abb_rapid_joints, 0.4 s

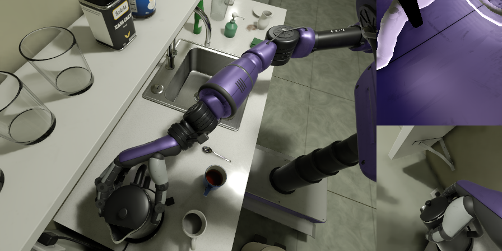R joints 85 -20 -89 53 -134 19 -73, 775 584 173, -16 89 -43, 97 21 8, 117, tips 26 5 218, 37 147 220, 7 150 219, -22 150 213, -48 148 191. L joints 130 -18 72 108 85 108 90, 535 642 485, 0 0 -100, -100 0 0, 168, tips 26 19 216, 37 -182 218, 7 -183 219, -22 -184 213, -49 -181 180. Torso joints 429. Camera 633 565 753, 13 -46 -88, -93 -37 5
T_ROB_R: MoveAbsJ [85.4,-19.7,-88.6,52.7,-133.8,19.1,-73.5], vmax, fine, tool0;
T_ROB_R: g_MoveTo 116.6;
T_ROB_R: Set_thumb [25.8,5.3,217.8];
T_ROB_R: Set_index [37.2,146.5,219.6];
T_ROB_R: Set_middle [6.9,149.8,219.4];
T_ROB_R: Set_ring [-22.4,149.6,212.5];
T_ROB_R: Set_little [-48.3,148.3,191.3];
T_ROB_L: MoveAbsJ [130.0,-18.3,71.6,107.6,85.5,107.7,90.2], vmax, fine, tool0;
T_ROB_L: g_MoveTo 168.0;
T_ROB_L: Set_thumb [26.3,18.6,216.2];
T_ROB_L: Set_index [36.8,-182.4,218.3];
T_ROB_L: Set_middle [7.0,-183.0,219.2];
T_ROB_L: Set_ring [-21.9,-183.9,212.8];
T_ROB_L: Set_little [-49.0,-180.8,180.0];
Set_torso [428.6];

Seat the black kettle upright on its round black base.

T_ROB_R: MoveAbsJ [84.7,-19.7,-88.1,52.5,-135.5,18.5,-73.2], vmax, fine, tool0;
T_ROB_R: g_MoveTo 120.6;
T_ROB_R: Set_thumb [25.7,2.3,217.9];
T_ROB_R: Set_index [37.3,149.2,219.8];
T_ROB_R: Set_middle [6.8,152.7,219.5];
T_ROB_R: Set_ring [-22.3,152.4,212.5];
T_ROB_R: Set_little [-48.3,151.3,191.3];
